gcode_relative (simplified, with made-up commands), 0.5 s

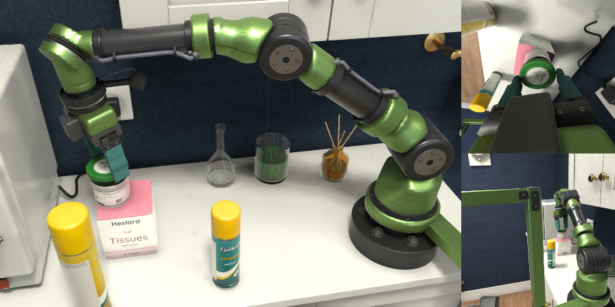R 502 -176 1036, -13 -5 -99, 33 -94 0, 73. Camera 517 498 1516, -27 -76 -59, -94 33 0

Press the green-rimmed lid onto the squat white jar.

G91 G1 X0.5 Y-0.9 Z-13.3 A0.0 B0.0 C0.0 S68.0
